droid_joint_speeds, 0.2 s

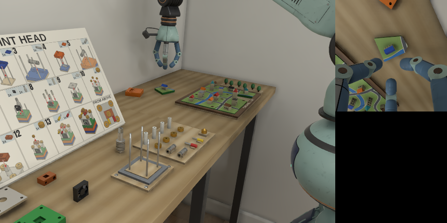R joints 18 48 59 3 66 46, 603 -197 111, 0 1 -100, 42 -91 -1, 31, tips 0 -24 147, 21 12 146, -21 12 146. Torso joints 269. Base. Camera 10 850 380, 45 -82 -36, -86 -50 7

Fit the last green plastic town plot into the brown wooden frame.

[0.00, 0.07, -0.01, 0.00, -0.06, 0.00, 0.78, 0.000, 0.000, 0.000, 0.000, 0.000, 0.000, 0.000, 0.000, 0.000, 0.000, 0.000, 0.000, 0.00]
